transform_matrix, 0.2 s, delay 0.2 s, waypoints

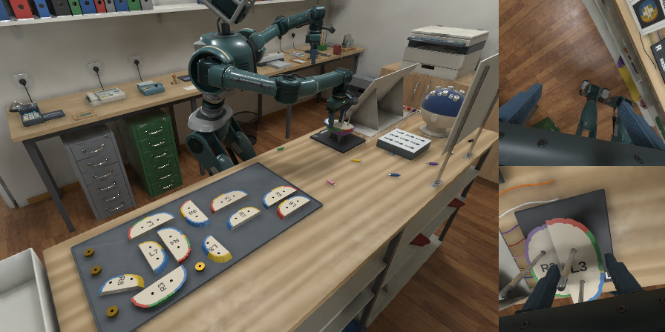R 537 -11 96, 3 5 -100, -55 -83 -6, 65. L 368 331 284, 0 0 -100, 19 -98 0, 110. Base. Camera 535 -1219 642, -27 79 -56, 95 31 -2
right matrix: 0.835 -0.550 0.035 0.537 -0.551 -0.833 0.045 -0.011 0.004 -0.057 -0.998 0.096; gripper: 0.065
left matrix: 0.982 0.189 0.002 0.368 0.189 -0.982 0.000 0.331 0.002 0.000 -1.000 0.284; gripper: 0.110
base: 0.000 0.000 0.000

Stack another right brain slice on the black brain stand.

right matrix: 0.835 -0.550 0.029 0.536 -0.550 -0.834 0.041 -0.014 0.001 -0.050 -0.999 0.107; gripper: 0.066
left matrix: 0.983 0.181 0.002 0.368 0.181 -0.983 0.002 0.331 0.002 -0.001 -1.000 0.284
